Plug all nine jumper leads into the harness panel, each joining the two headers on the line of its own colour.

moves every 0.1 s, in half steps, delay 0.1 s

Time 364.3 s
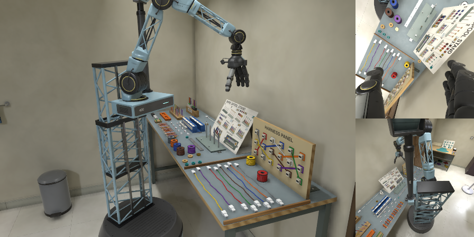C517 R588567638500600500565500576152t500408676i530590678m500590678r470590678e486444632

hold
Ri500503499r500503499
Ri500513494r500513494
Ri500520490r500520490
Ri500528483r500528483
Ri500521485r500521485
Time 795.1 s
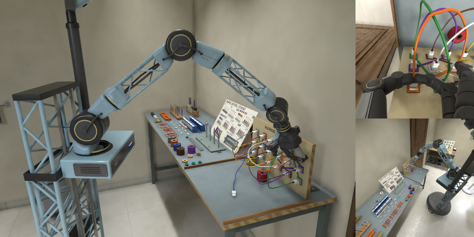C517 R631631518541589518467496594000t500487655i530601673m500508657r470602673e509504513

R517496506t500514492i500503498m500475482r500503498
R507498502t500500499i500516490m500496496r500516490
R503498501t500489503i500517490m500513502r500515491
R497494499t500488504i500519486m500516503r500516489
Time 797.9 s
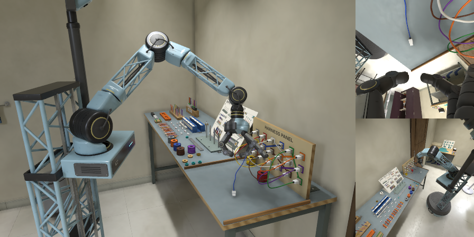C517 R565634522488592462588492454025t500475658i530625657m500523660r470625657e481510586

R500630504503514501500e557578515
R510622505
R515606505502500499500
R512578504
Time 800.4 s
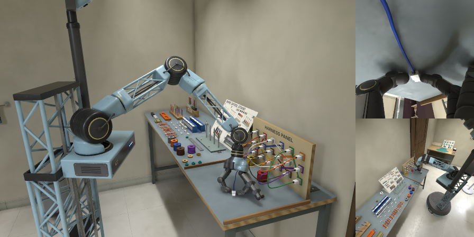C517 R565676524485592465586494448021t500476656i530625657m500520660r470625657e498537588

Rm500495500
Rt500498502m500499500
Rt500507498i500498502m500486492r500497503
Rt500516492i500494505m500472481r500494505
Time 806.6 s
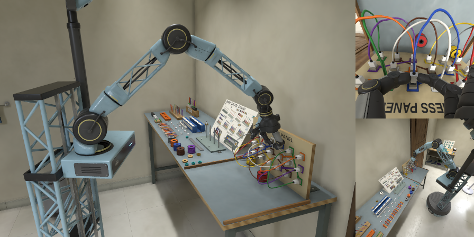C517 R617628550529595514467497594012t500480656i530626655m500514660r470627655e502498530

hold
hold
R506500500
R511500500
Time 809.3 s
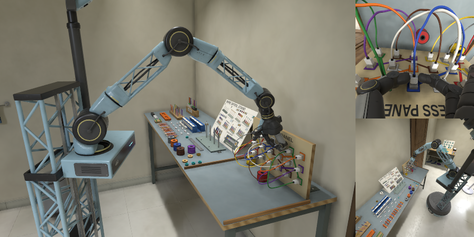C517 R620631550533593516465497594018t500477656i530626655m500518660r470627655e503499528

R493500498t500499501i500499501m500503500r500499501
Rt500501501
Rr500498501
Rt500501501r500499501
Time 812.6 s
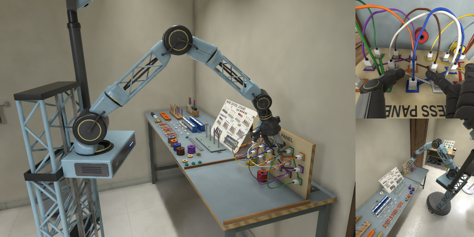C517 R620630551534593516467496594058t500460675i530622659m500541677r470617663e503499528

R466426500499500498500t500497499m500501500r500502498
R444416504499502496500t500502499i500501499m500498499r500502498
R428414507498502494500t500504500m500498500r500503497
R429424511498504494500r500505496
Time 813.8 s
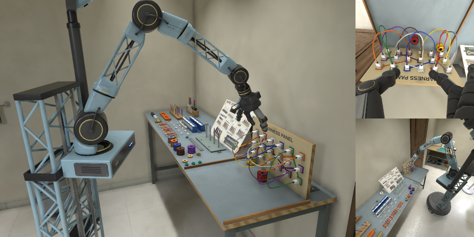C517 R598600553540591513469500595072t500451676i530625657m500547678r470625657e474475530

hold
hold
hold
hold
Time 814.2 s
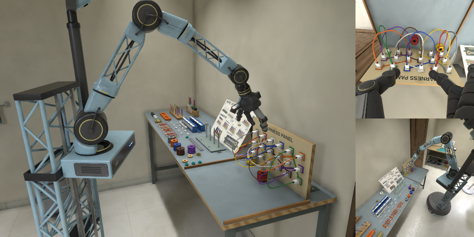C517 R598600553540591513469500595072t500451676i530625657m500547678r470625657e474475530

hold
hold
hold
hold
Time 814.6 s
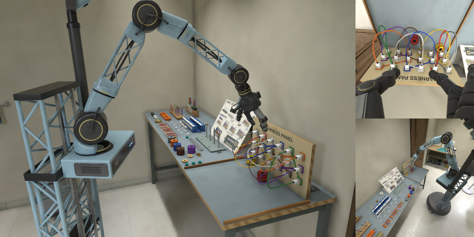C517 R598600553540591513469500595072t500451676i530625657m500547678r470625657e474475530

done
